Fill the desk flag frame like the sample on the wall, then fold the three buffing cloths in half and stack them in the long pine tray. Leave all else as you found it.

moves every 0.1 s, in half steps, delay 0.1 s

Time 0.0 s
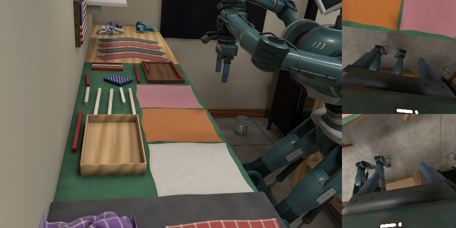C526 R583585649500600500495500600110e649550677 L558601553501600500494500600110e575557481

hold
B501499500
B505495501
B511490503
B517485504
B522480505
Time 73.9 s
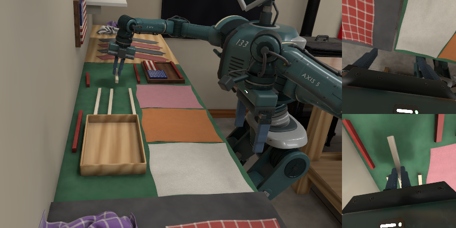C526 R453620592480598496597520517011e515575645 L554593422500600500484500599110e619572405

R538500558
R537500560
R539500561
R539498561
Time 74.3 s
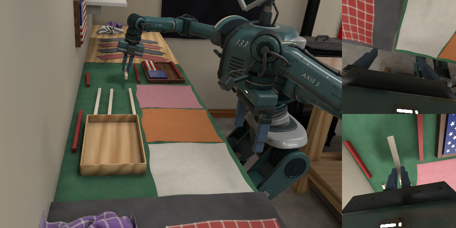C526 R461620605481598496597520517011e527574654 L554593422500600500484500599110e619572405

R539498561501498498500
R537498560
R538500558
R540500559
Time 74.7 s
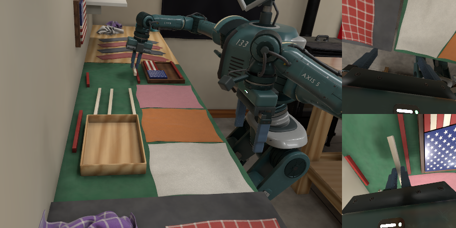C526 R469619618481598497597519518011e540572661 L554593422500600500484500599110e619572405

R539500561
R539498561
R539498561501500498500
R540498559
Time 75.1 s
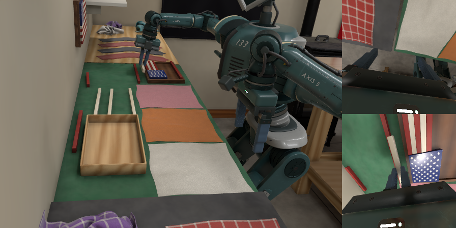C526 R478619631481598497597519518011e553569665 L554593422500600500484500599110e619572405

R538500558
R540500559
R539500561
R539498561e551494499
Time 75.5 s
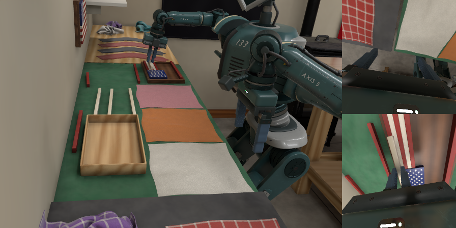C526 R486619643482598497597518518011e566566667 L554593422500600500484500599110e619572405

R537498560499498497500e549496498
R537500557e548496497
R530510544
R520518530
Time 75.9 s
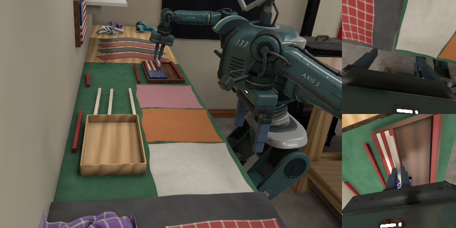C526 R494619656483598497597518519011e577565666 L554593422500600500484500599110e619572405

R510522515
R503518506
R499512502
hold
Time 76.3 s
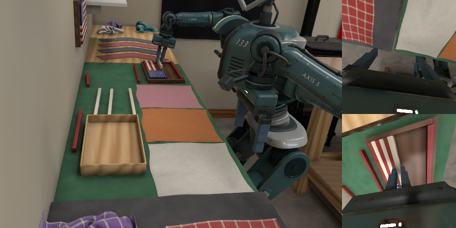C526 R496623659483598497597517519011e580564666 L554593422500600500484500599110e619572405

hold
hold
R498500499501500498500
R497500498503500490500
R495502497503500486500
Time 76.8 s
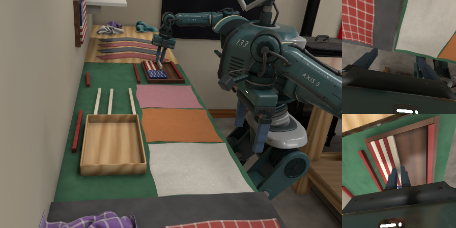C526 R495623659484599497597516519011e579564666 L554593422500600500484500599110e619572405

R494504499503500483500
R496506500501500487500
R498508499
R500510500501500498500
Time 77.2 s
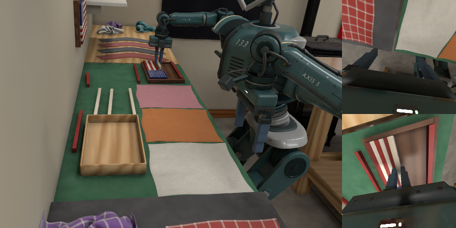C526 R494624658494600499598506519011e572565667 L554593422500600500484500599110e619572405

R500512500
R498510499
R498508499
R497504501
